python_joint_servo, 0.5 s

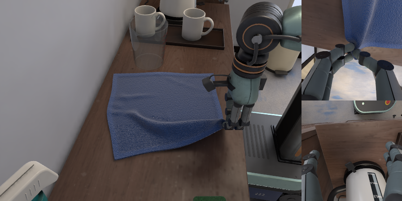R joints -14 0 124 0 -110 -90, 329 -237 906, 0 0 -100, 0 100 0, 126, tips 0 -75 146, 12 74 147, -12 74 147. L joints -22 53 107 46 -80 114, 326 454 873, -1 5 -100, 18 -98 -5, 0, tips 0 11 144, 12 -3 146, -12 -3 146. Torso joints 827. Camera 444 859 1323, 12 -70 -71, -99 -17 0
right.servo_j([-0.244, -0.001, 2.162, -0.002, -1.919, -1.572])
right.gripper.move(0.126)
right.move_thumb(0.000, -0.075, 0.146)
right.move_index(0.012, 0.074, 0.147)
right.move_middle(-0.012, 0.074, 0.147)
left.servo_j([-0.385, 0.921, 1.868, 0.807, -1.395, 1.996])
left.gripper.move(0.000)
left.move_thumb(0.000, 0.011, 0.144)
left.move_index(0.012, -0.003, 0.146)
left.move_middle(-0.012, -0.003, 0.146)
torso.move(0.827)

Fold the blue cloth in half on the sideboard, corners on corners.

right.servo_j([-0.244, 0.001, 2.162, 0.000, -1.918, -1.571])
left.servo_j([-0.254, 0.678, 2.077, 0.653, -1.727, 2.058])
left.move_thumb(0.000, -0.011, 0.132)
left.move_index(0.012, 0.014, 0.136)
left.move_middle(-0.012, 0.015, 0.136)
